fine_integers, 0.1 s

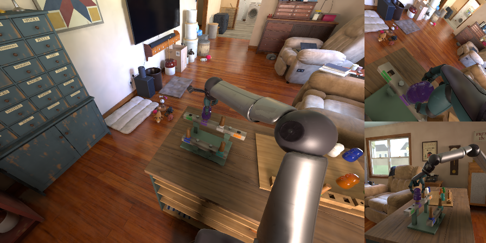R 649 320 232, 0 -2 -100, 97 23 0, 49, tips 15 14 124, 24 78 126, 7 78 125, -10 40 65, -22 40 57. Base. Camera 17 189 735, 66 30 -69, 41 -91 0
64946,31972,23192,19441,24496,-217,4946,1517,1397,12412,2370,7842,12553,654,7844,12530,-999,4042,6454,-2194,3954,5735,0,0,0

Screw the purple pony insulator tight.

64950,32132,23485,11688,29019,17,4837,1517,1421,12404,2364,7821,12551,676,7805,12529,-947,3994,6508,-2094,3954,5935,1,2,-5
